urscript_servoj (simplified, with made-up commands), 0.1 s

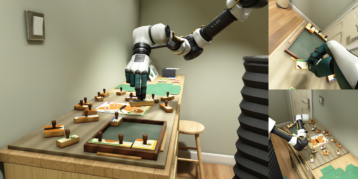R joints -3 54 118 68 -68 -20, 409 -338 113, 0 -1 -100, 75 66 0, 3, tips 15 38 124, 23 56 125, 6 55 125, -10 42 56, -22 42 51. Torso joints 436. Base. Camera 900 265 277, -59 -78 -19, -80 60 1
servoj([-0.0566, 0.9440, 2.0516, 1.1784, -1.1840, -0.3466])
rq_move(247)
set_thumb([0.015, 0.038, 0.124])
set_index([0.023, 0.056, 0.125])
set_middle([0.006, 0.055, 0.125])
set_ring([-0.010, 0.042, 0.056])
set_little([-0.022, 0.042, 0.051])
set_torso([0.436])
set_base([0.000, 0.000, 0.0000])

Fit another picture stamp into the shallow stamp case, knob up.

servoj([0.0176, 0.6741, 2.0759, 0.7229, -1.3288, -0.0052])
rq_move(255)
set_thumb([0.016, 0.046, 0.121])
set_index([0.022, 0.050, 0.123])
set_middle([0.006, 0.052, 0.123])
set_ring([-0.010, 0.043, 0.056])
set_little([-0.021, 0.041, 0.052])
set_base([0.000, 0.000, -0.0002])
